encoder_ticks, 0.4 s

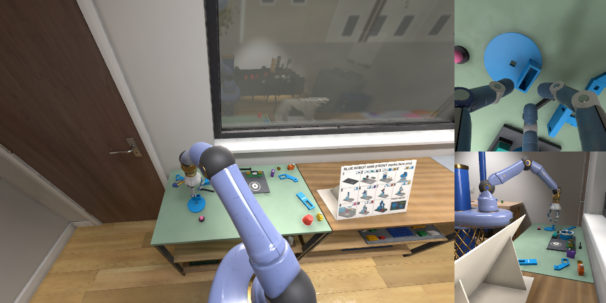R joints -31 52 0 80 0 48 32, 531 286 888, -1 0 -100, 100 -2 -1, 29, tips 0 -30 146, 16 9 146, -16 10 146. Torso joints 591. Base. Camera 24 145 1622, 75 -6 -66, -8 -100 0
1695,2641,2051,2957,2047,2599,2415,29,0,-30,146,16,9,146,-16,10,146,591,0,0,2048

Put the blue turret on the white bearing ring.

1697,2658,2051,2948,2047,2592,2413,32,0,-34,147,16,10,146,-16,9,146,591,0,0,2048
